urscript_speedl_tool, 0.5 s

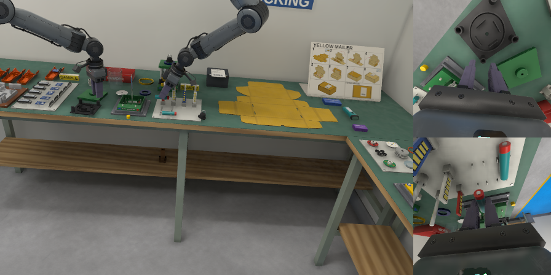R -148 624 1397, -46 89 -1, -2 -2 -100, 17. L -437 632 1376, 0 100 0, -63 0 78, 30. Base. Camera 1501, 4 51 86, 100 -9 0

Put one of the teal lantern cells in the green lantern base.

speedl(in_tool([-0.195, -0.067, 0.125, -0.16, -0.01, 0.03]), a=5) # right
rq_move(255) # right
speedl(in_tool([0.000, 0.000, 0.000, 0.00, 0.00, 0.00]), a=5) # left
rq_move(175) # left
set_base([0.000, 0.000, 0.000])
